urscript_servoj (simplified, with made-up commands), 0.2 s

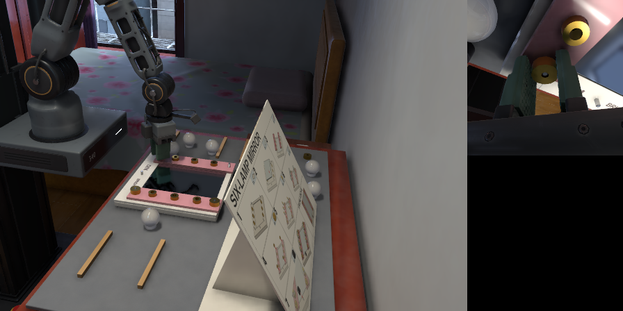R joints 0 17 138 0 25 138, 361 1 54, 0 0 -100, 67 -74 0, 23. Torso joints 440. Base. Camera 716 -966 599, -13 87 -47, 98 18 6
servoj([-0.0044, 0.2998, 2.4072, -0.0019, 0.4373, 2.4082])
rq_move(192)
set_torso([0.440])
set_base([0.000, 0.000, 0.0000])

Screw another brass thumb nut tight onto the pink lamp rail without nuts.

servoj([-0.0048, 0.3016, 2.4046, -0.0053, 0.4415, 2.6150])
rq_move(151)
set_base([0.000, 0.000, 0.0002])
